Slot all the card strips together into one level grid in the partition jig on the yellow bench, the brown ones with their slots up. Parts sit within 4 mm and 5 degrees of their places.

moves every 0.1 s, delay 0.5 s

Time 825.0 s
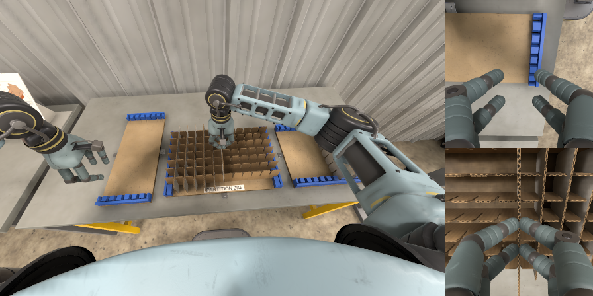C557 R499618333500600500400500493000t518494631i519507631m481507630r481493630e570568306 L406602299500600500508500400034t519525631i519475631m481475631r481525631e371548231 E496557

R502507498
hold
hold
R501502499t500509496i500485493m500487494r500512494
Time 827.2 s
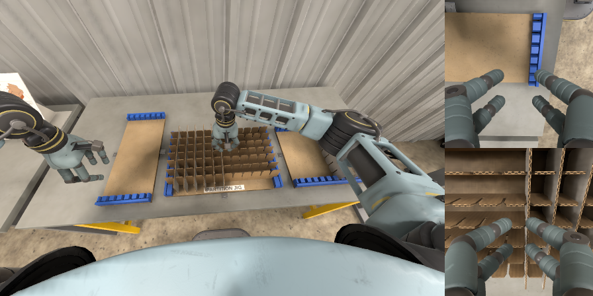C557 R504621333500600500400500493015t518484631i519516631m481516631r481484631e574570304 L406602299500600500508500400034t519525631i519475631m481475631r481525631e372548231 E496557

R566500504t500501501i500500501m500500501r500500501
R566500504t500503499i500494498m500494498r500506498
R567500504t500499501i500502501m500502501r500498501
R567500504
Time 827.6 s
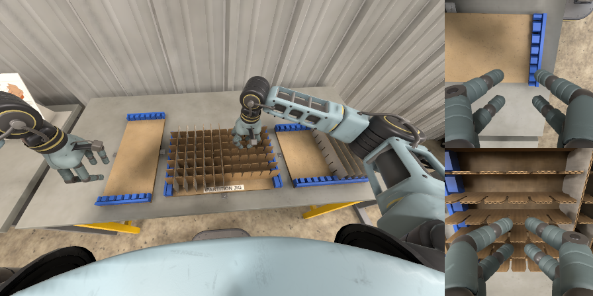C557 R524619334500600501400500493011t518486630i519513630m481513631r481487630e589568299 L406602299500600500508500400034t519525631i519475631m481475631r481525631e371548231 E496557

R566499504
R566499504
R566499504
R566500504
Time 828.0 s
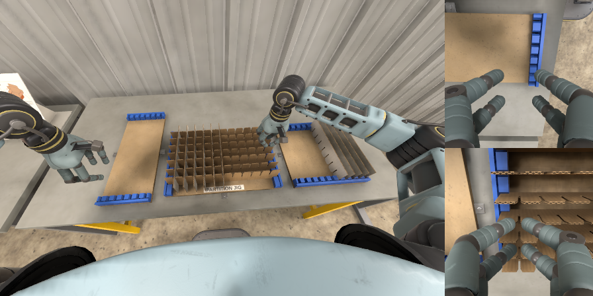C557 R547619336500600500400500493005t518489630i519510630m481509630r481491630e604566288 L406602299500600500508500400034t519525631i519475631m481475631r481525631e371548231 E496557

R566500504
R565500504
R564500504
R560504503
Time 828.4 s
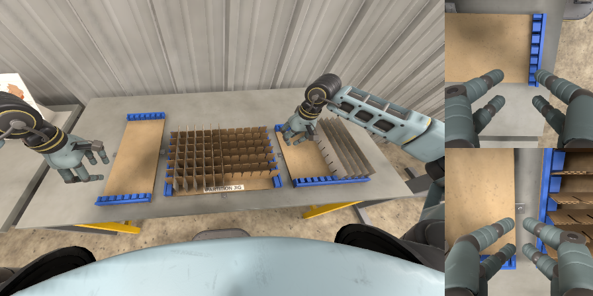C557 R570619338500600500400500493009t518487631i519512631m481512631r481488631e614562277 L406602299500600500508500400034t519525631i519475631m481475631r481525631e371548231 E496557

R554509503
R541511502
R529510501
R515506500
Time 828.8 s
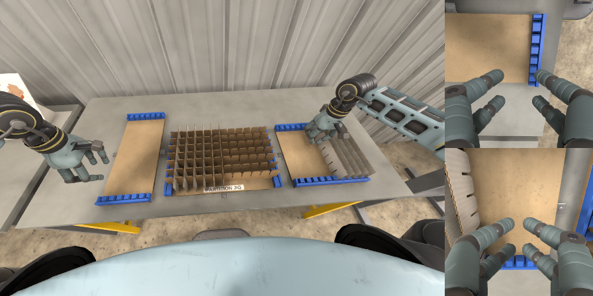C557 R592619339500600500400500493009t518487631i519513631m481512631r481488631e620558269 L406602299500600500508500400034t519525631i519475631m481475631r481525631e371548231 E496557

hold
hold
hold
R499499499500500500500
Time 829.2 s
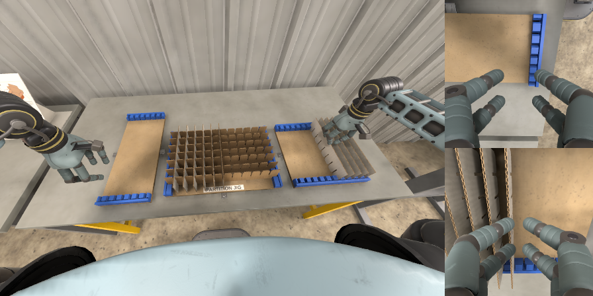C557 R610622340500600500400500493009t518487631i519513631m481512631r481488631e621557265 L406602299500600500508500400034t519525631i519475631m481475631r481525631e371548231 E496557

hold
R499504500
R499511500
R499516500
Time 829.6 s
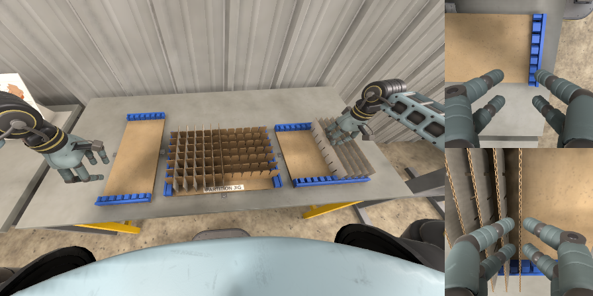C557 R613623340500600500400500493009t518487631i519513631m481512631r481488631e621557265 L406602299500600500508500400034t519525631i519475631m481475631r481525631e371548231 E496557

R500517499
R501514499t500505500i500496500m500495500r500504500
R501508499
R500503499t500505500i500496500m500495500r500504500
Rt500505500i500496500m500495500r500505500
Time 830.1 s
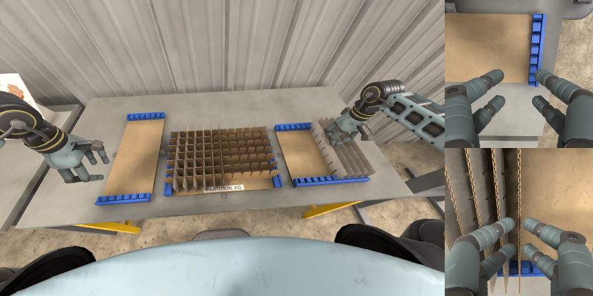C557 R613625341500600500400500493009t518487631i519513631m481512631r481488631e621558265 L406602299500600500508500400034t519525631i519475631m481475631r481525631e371548231 E496557

Rt500501500i500496500m500500499r500502500
Rt500503499i500497499m500496498r500503499
Rt500507496i500490495m500488494r500510495
Rt500512494i500483491m500481491r500517491
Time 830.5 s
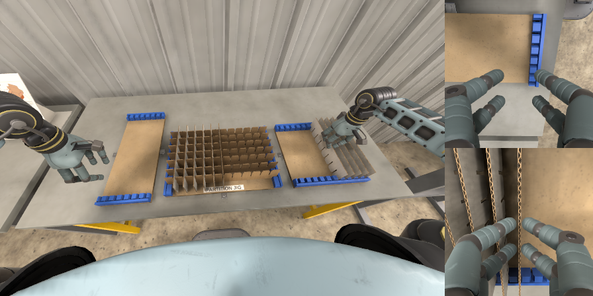C557 R613630341500600500400500493003t518491631i519510631m481509631r481490631e620559266 L406602299500600500508500400034t519525631i519475631m481475631r481525631e371548231 E496557

R500496499t500513493i500482490m500480490r500518490
R500489499
R499477499
R496465499
R487457498
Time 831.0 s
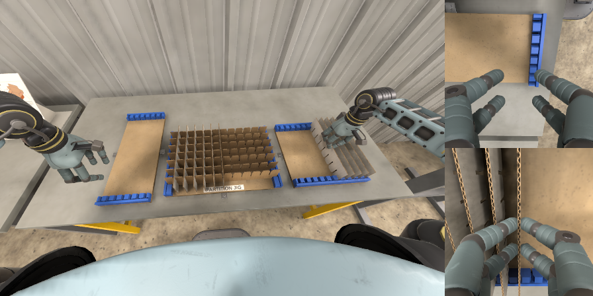C557 R613630341500600500400500493000t518493631i519508631m481508631r481493631e621559266 L406602299500600500508500400034t519525631i519475631m481475631r481525631e371548231 E496557

R473456497e501489502
R457463496
R445474495
R437486494
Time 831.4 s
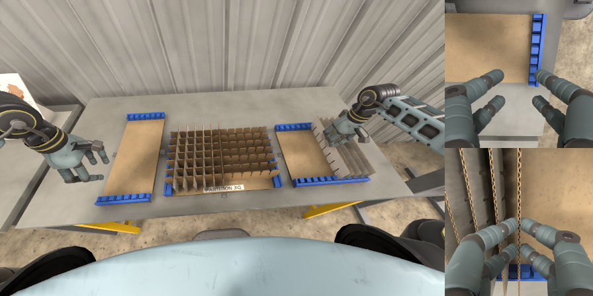C557 R612625341500600500400500493000t518494631i519507630m481507631r481493630e621558265 L406602299500600500508500400034t519525631i519475631m481475631r481525631e371548231 E496557

R433494494
R432498494
R431499493
R431500493
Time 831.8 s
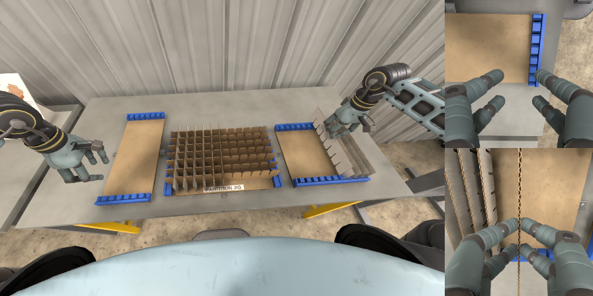C557 R603611340500600501400500493000t518494630i519507630m481507631r481493630e621555265 L406602299500600500508500400034t519525631i519475631m481475631r481525631e371548231 E496557

R431500493
R432500494
R432499494
R432499494e465508535
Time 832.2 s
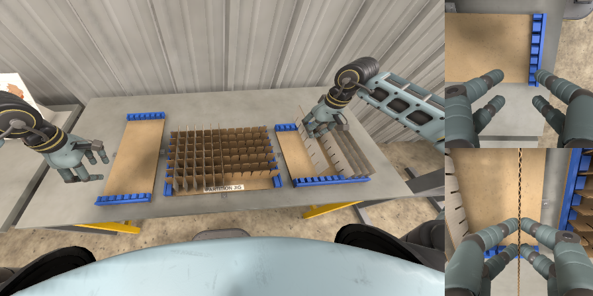C557 R580609339501600500400501493000t518494630i519507630m481507631r481493630e619556271 L406602299500600500508500400034t519525631i519475631m481475631r481525631e371548231 E496557

R432500493e462506534
R433500493
R433499493
R436500493
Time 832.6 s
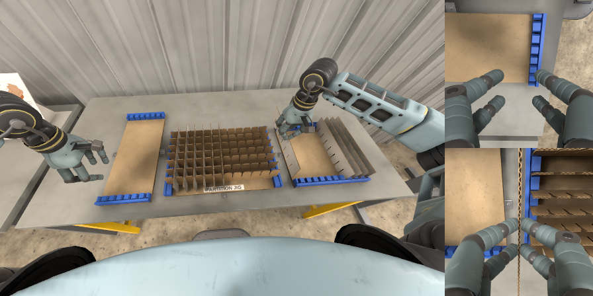C557 R556609337501600500400501493000t518494630i519507630m481507631r481493630e611560282 L406602299500600500508500400034t519525631i519475631m481475631r481525631e371548231 E496557

R440500494
R451501495
R464502496
R478502497
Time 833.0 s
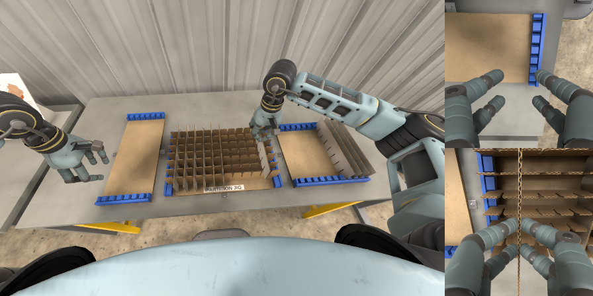C557 R532609335501600500400501493000t518494630i519507630m481507631r481493630e599563294 L406602299500600500508500400034t519525631i519475631m481475631r481525631e371548231 E496557

R490502498t500511494i500482490
hold
hold
hold
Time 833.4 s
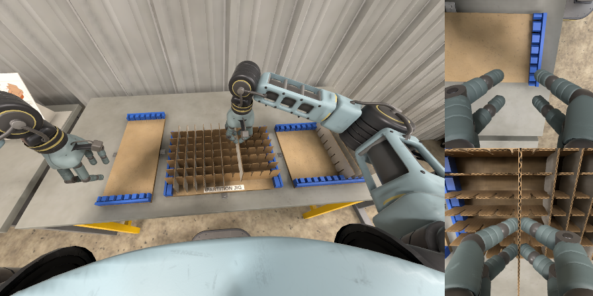C557 R512609334501600500400501493000t518494630i519507630m481507631r481493630e583564303 L406602299500600500508500400034t519525631i519475631m481475631r481525631e372548231 E496557

R501507499
R501516499501499500500
R501526499
R501531499
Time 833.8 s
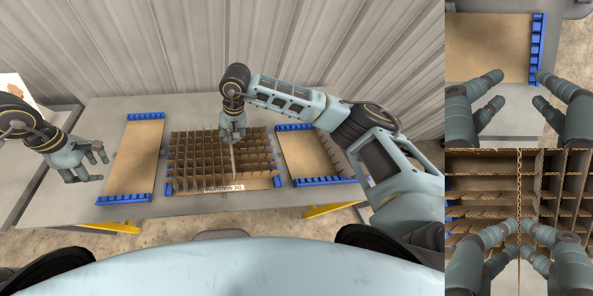C557 R508610333500600500400500493000t518494630i519507630m481507631r481493630e578565304 L406602299500600500508500400034t519525631i519475631m481475631r481525631e371548231 E496557

R502532499
R501531499
R501527499
R501523499
R502520497
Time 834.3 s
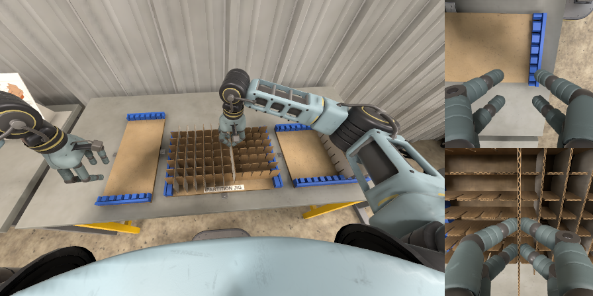C557 R508615333500600500400500492000t518494630i519507630m481507631r481493630e578567304 L406602299500600500508500400034t519525631i519475631m481475631r481525631e371548231 E496557

R502517496
hold
R501505498
hold
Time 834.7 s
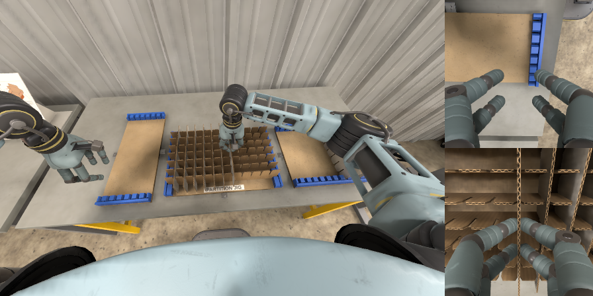C557 R508625334500600501400500492000t518494630i519507630m481507631r481493630e578571303 L406602299500600500508500400034t519525631i519475631m481475631r481525631e371548231 E496557

hold
hold
Rt500509496i500487494m500486493r500513494
R501501499t500503499i500495498m500495498r500505498
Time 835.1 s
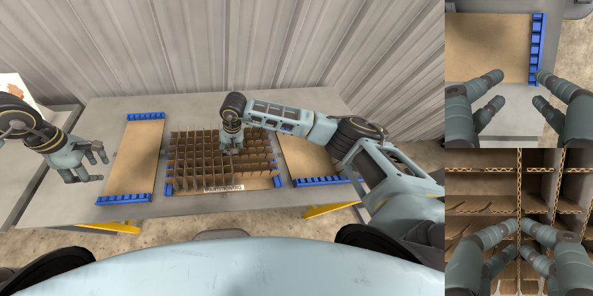C557 R508630334500600501400500492000t518494630i519507630m481507631r481493630e578573302 L406602299500600500508500400034t519525631i519475631m481475631r481525631e371548231 E496557

Rt500499500i500501500m500501500r500499500
Rt500497500i500503500m500503500r500497500
Rt500495500i500505500m500505500r500495500
Rt500493500i500507500m500508500r500493500
hold
R501498498t500496501i500503501m500504500
R501493498
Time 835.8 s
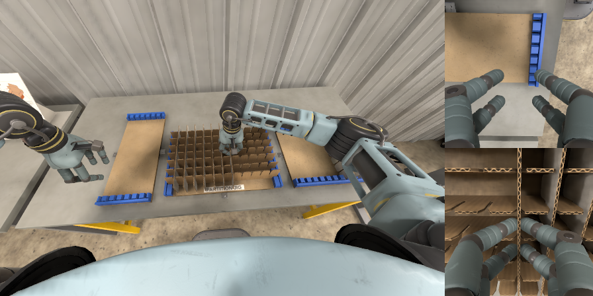C557 R508630334500600501400500492000t518492630i519509630m481508631r481492631e578573302 L406602299500600500508500400034t519525631i519475631m481475631r481525631e371548231 E496557

R502488499
R504480500
R508474500
R519473501
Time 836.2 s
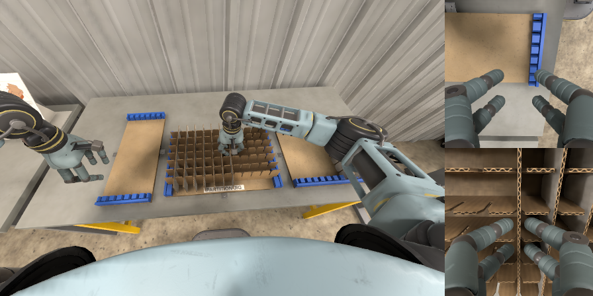C557 R508631333500600501400500492013t518486630i519515630m481515631r481486631e578573302 L406602299500600500508500400034t519525631i519475631m481475631r481525631e371548231 E496557

R531477501
R546486503
R557493504t500503500i500497500m500497500r500503500
R563498504499500500500t500504498i500494498m500495498r500505498
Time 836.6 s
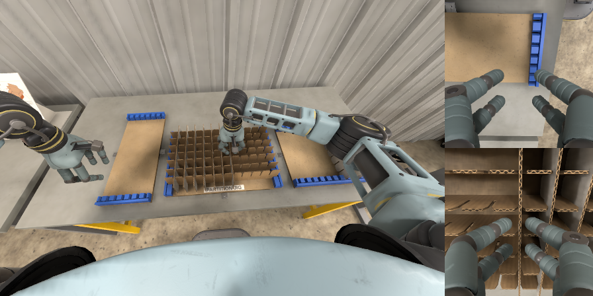C557 R508626333500600501400500492015t518484631i519515631m481516631r481484631e578572302 L406602299500600500508500400034t519525631i519475631m481475631r481525631e371548231 E496557

R566499504t500503500i500498500m500497500r500503500
R566500504t500504499i500494498m500494499r500505499
R567500504t500500501i500501501m500500501r500500501
R566500504t500503499i500494498m500495498r500505498
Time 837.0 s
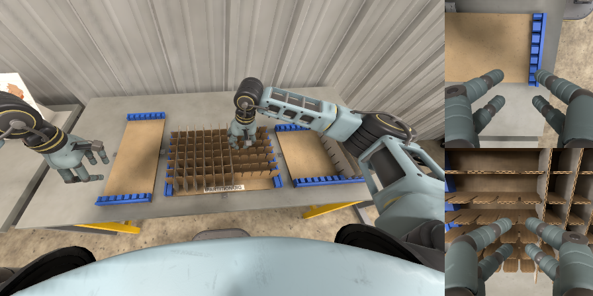C557 R519619334500600501400500492015t518484631i519515631m481516631r481484631e586568300 L406602299500600500508500400034t519525631i519475631m481475631r481525631e372548231 E496557

R566500504t500498501i500502501m500502501r500498501
R566500504i500502501
R566500504
R566500504
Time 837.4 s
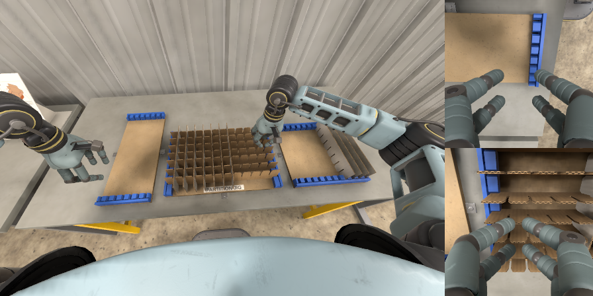C557 R542619336499600500400499492005t518489630i519511630m481511630r481489630e602566291 L406602299500600500508500400034t519525631i519475631m481475631r481525631e371548231 E496557

R566500504
R566500504500501499500m500501500
R566499504
R565499504
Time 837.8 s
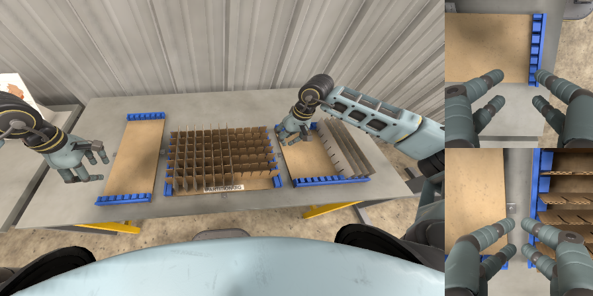C557 R565619337499600500400499492007t518488631i519511631m481511631r481489630e613562280 L406602299500600500508500400034t519525631i519475631m481475631r481525631e371548231 E496557

R564500504
R560505503
R554509503
R541511502
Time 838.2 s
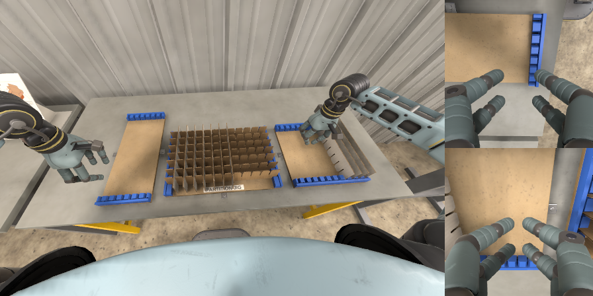C557 R588619339499600500400499492008t518487631i519512631m481512631r481488631e619559270 L406602299500600500508500400034t519525631i519475631m481475631r481525631e371548231 E496557

R528510502
R515507501
hold
hold
